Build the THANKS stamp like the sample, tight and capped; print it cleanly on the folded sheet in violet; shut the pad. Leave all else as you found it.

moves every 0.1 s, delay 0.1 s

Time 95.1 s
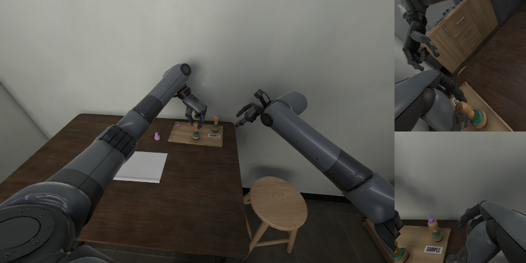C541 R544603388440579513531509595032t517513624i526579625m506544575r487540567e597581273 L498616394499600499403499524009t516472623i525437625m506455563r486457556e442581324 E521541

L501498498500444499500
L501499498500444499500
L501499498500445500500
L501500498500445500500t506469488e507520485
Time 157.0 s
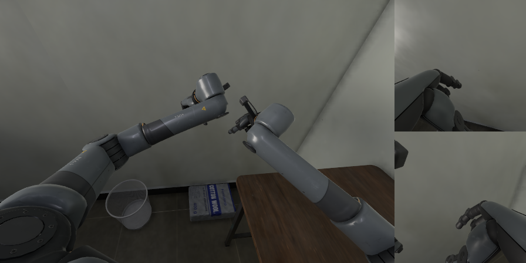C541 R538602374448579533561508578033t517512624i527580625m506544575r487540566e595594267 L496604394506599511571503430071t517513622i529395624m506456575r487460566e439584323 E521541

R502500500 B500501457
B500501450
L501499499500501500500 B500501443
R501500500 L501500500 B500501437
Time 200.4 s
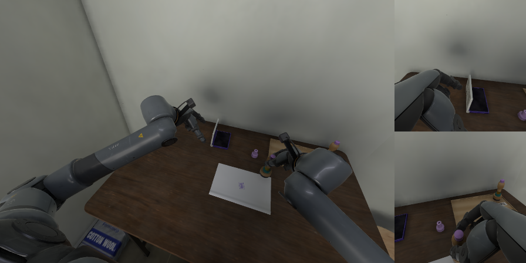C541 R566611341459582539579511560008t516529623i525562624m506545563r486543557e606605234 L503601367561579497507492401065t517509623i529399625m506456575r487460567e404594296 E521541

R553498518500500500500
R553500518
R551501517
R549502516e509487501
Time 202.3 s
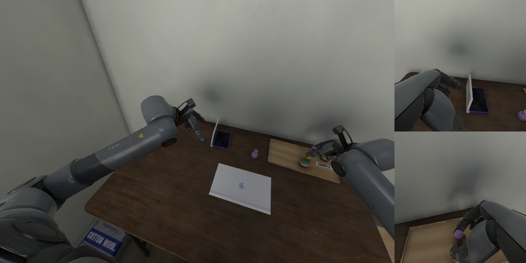C541 R610618356459582539579511560008t517529623i525562624m506545563r486543557e613597233 L503601367561579497507492401065t517509623i529399625m506456575r487460567e404594296 E521541

Rt507526490i498474488
Rt503511497i499489496
Rt500499500i500501500
Rt500499500
Rt500499500i500501500
Rt500499500i500502500
Rt500496500i500504500m500500501
Rt501490500i501511500m500499505r500499504
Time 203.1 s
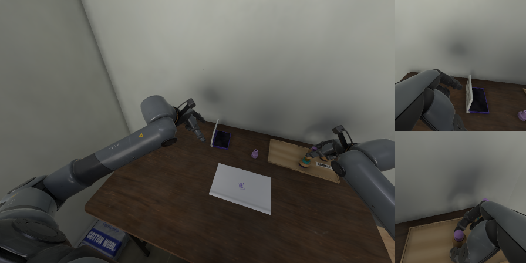C541 R610618356459582539579511560013t516526623i525565625m506545563r486543557e613597233 L503601367561579497507492401065t517509623i529399625m506456575r487460567e404594296 E521541

Rt501492500i501509500m500498507r500497506
Rm500499507r500498507
R500500500m500500506r500499505
Rr500500504
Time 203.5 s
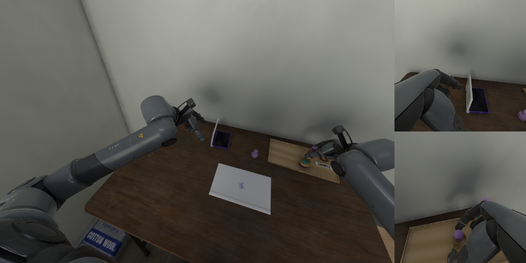C541 R610618356459582539579511560025t517518623i526575625m506543570r487540562e613597233 L503601367561579497507492401065t517509623i529399625m506456575r487460567e404594296 E521541

Rm500500503
hold
Rm500500501r500500501
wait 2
R501498499
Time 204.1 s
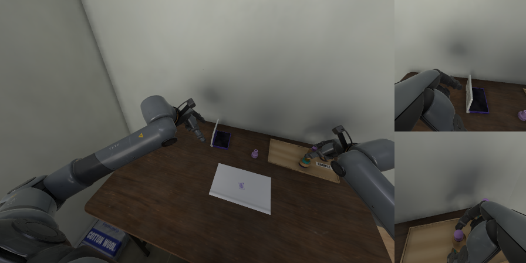C541 R610618356459582539579511560026t517517623i526575625m506543575r487540567e613597233 L503601367561579497507492401065t517509623i529399625m506456575r487460567e404594296 E521541

R503496497
R504494495
R504492495
R505489495
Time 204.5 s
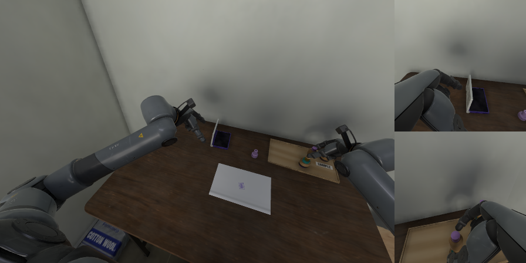C541 R611616355459582540579511560026t517517623i526575625m506543575r487540567e614596232 L503601367561579497507492401065t517509623i529399625m506456575r487460567e404594296 E521541

R506485494
R506481494
R505479494
R505480495
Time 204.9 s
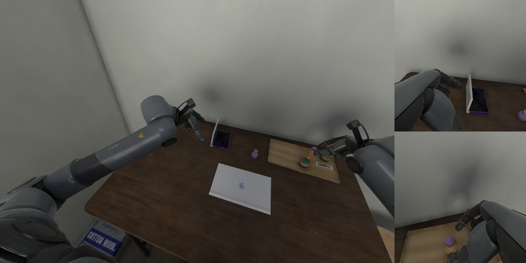C541 R614610352459582540580511560026t517517623i526575625m506543575r487540567e616594230 L503601367561579497507492401065t517509623i529399625m506456575r487460567e404594296 E521541

R504483496
R503489498
hold
hold
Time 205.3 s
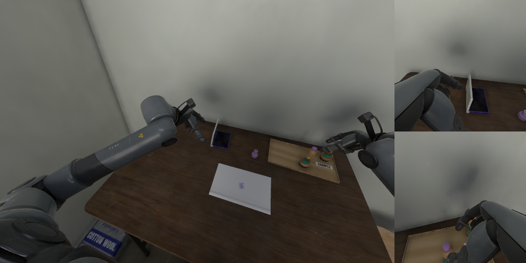C541 R615603351459582540579511560026t517517623i526575625m506543575r487540567e617592230 L503601367561579497507492401065t517509623i529399625m506456575r487460567e404594296 E521541

R500500500
hold
hold
hold
R499500500
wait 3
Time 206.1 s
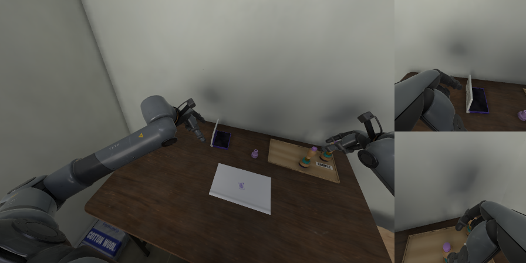C541 R615603351459582539579511560026t517517623i526575625m506543575r487540567e617592230 L503601367561579497507492401065t517509623i529399625m506456575r487460567e404594296 E521541

R501498499t500497500i501504500 L502500502503504502500t500492501i500505500
R501495499 L504501504507509504500t500487501i499511500
R502492498 L506502506511513507500t500486500i499512500
R502490497 L507502508513516509500t500489500i499511500
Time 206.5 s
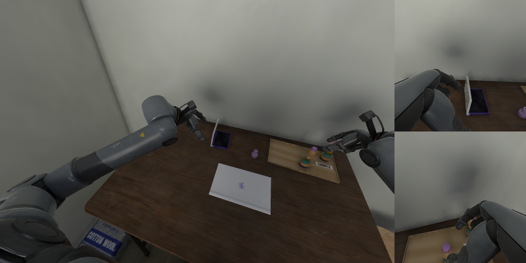C541 R615602351459582539579511560030t517515623i526578625m506543575r487540567e617591230 L504601369558582498498498400051t517499624i528407625m506456575r487460567e404593297 E521541

R503488497 L507502509515519510500t500489500i499512500
R504486497 L508502509516520510500t500487500i499512500
R504485496 L508503509515520510500t500488500i499511500
R504483496 L508503509515520510500t500491500i499512500
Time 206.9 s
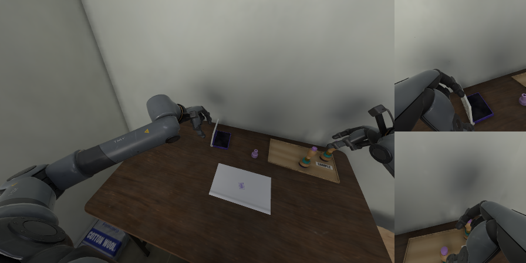C541 R617597349459582540580511560031t517514623i526579625m506543575r487540567e619589230 L507603373544590502469518407030t517485624i526422625m506456575r487460567e404589300 E521541

R504481496 L508503508516520510500t500493500i500505500
R505481495 L507503508516520510500t500494500i500506500
R506481495e506488499 L507503508516520510500t500499499i499506499
R505480495e506487500 L508503509516520510500t501489497i499517496m500500497r500500498
